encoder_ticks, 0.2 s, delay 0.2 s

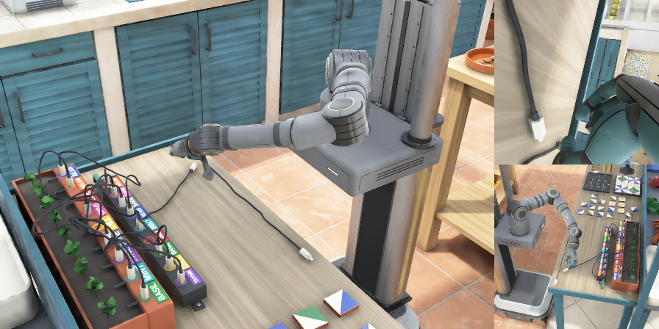R joints -56 89 -74 108 40 38 12, 426 -179 44, -51 -49 -70, 69 -72 0, 13, tips 14 22 90, 14 57 92, 5 36 62. Torso joints 576. Base. Camera 954 982 841, -44 -72 -54, -85 52 0
1412,3058,1211,3274,2498,2484,2183,13,14,22,90,14,57,92,5,36,62,576,0,0,2048

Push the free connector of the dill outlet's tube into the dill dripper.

1425,3087,1248,3265,2514,2455,2204,13,14,21,91,14,58,92,5,36,62,576,0,0,2048
